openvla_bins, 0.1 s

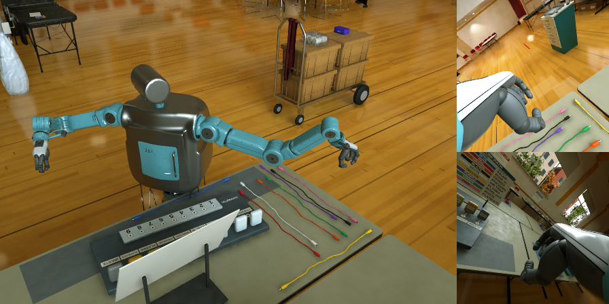R -760 86 1647, 6 98 19, 13 18 -98, 15, tips 17 26 106, 17 68 108, 6 43 74. L 502 61 1669, 7 92 39, -81 28 -51, 15, tips 17 -26 107, 17 -68 108, 6 -44 75. Base. Camera 1244, 0 -85 -53

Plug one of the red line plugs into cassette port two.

128 128 128 128 128 128 40 128 128 128 128 128 128 128 128 128 128 129 129 128 128 128 41 128 128 128 128 128 128 128 128 128 128 128 128
